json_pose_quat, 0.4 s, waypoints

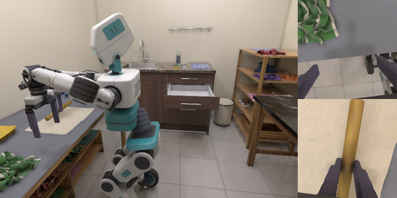R 508 5 854, 1 -1 -100, 100 -1 1, 27. L 288 398 946, 0 0 -100, 0 -100 0, 128. Base. Camera -286 1062 1351, 13 -93 -35, -99 -13 -2
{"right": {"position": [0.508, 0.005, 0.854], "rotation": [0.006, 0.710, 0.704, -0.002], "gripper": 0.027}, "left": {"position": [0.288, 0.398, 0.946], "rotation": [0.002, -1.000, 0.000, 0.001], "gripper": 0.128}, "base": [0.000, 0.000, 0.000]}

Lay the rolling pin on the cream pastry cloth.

{"right": {"position": [0.471, 0.007, 0.846], "rotation": [0.004, 0.710, 0.704, -0.003], "gripper": 0.000}, "base": [0.000, 0.000, 0.001]}
